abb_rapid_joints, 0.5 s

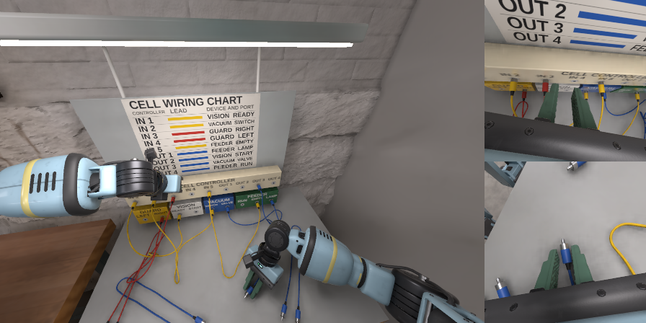R joints 46 25 -68 98 77 -81 -75, 291 -26 16, -38 39 -84, 71 71 1, 21. L joints 103 54 -103 121 48 -69 79, 506 233 254, 67 0 -75, 1 -100 1, 21. Torso joints 519. Base. Head 0 34. Camera 98 0 641, 83 0 -57, 0 -100 0
T_ROB_R: MoveAbsJ [46.3,25.4,-68.0,97.6,76.8,-81.5,-74.8], vmax, fine, tool0;
T_ROB_R: g_MoveTo 20.6;
T_ROB_L: MoveAbsJ [103.0,53.6,-102.8,121.4,47.6,-68.6,79.4], vmax, fine, tool0;
T_ROB_L: g_MoveTo 21.3;
Set_torso [518.8];
Set_base [0.0,0.0,0.0];
Set_head [0.0,34.4];

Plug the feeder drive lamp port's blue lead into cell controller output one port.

T_ROB_R: MoveAbsJ [46.3,25.4,-68.0,97.5,76.8,-81.5,-74.9], vmax, fine, tool0;
T_ROB_R: g_MoveTo 0.0;
Set_base [0.1,0.0,0.0];
